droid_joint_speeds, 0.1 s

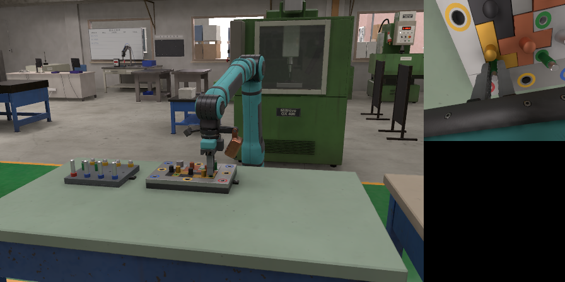R joints -1 2 102 0 75 -100, 674 13 911, 0 0 -100, -98 -19 0, 11. Camera 1772 459 1331, -90 -36 -26, -37 93 -1

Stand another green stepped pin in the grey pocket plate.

[0.00, 0.00, 0.00, 0.00, 0.00, 0.00, 0.76]
